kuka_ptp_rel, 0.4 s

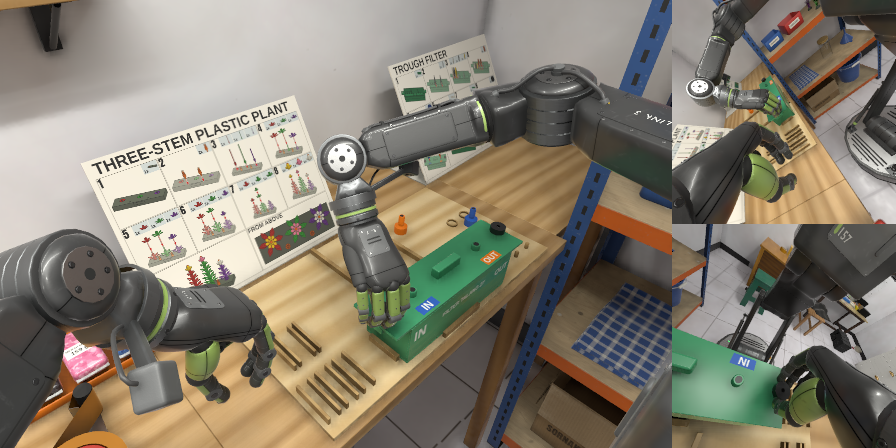R joints 90 21 -103 79 127 -89 -110, 412 -68 113, 0 -1 -100, -96 27 -1, 20, tips 14 30 124, 21 65 125, 4 64 126, -13 61 122, -27 62 109. L joints 86 64 -83 114 115 -67 -45, 389 184 201, -1 0 -100, -1 100 0, 20, tips 15 -30 124, 24 -64 126, 6 -65 126, -10 -40 66, -21 -39 60. Torso joints 465. Base. Camera 110 300 614, 59 -54 -60, -67 -74 0

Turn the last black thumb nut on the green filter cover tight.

R: PTP_REL {A1 2.73, A2 14.97, A3 -4.22, A4 18.25, A5 -3.35, A6 32.81, A7 41.45}
R: GRIP(5.0)
R: SET_thumb({thumb_x 0.6, thumb_y 2.0, thumb_z -0.8})
R: SET_middle({middle_x -0.2, middle_y -2.3, middle_z -0.7})
R: SET_ring({ring_x 0.0, ring_y -1.7, ring_z 0.0})
R: SET_little({little_x 0.0, little_y -0.9, little_z 0.0})
L: PTP_REL {A1 -0.34, A2 0.08, A3 -0.14, A4 -0.12, A5 -0.11, A6 0.24, A7 -0.37}
L: GRIP(19.5)
SET_torso({t1 2.5})
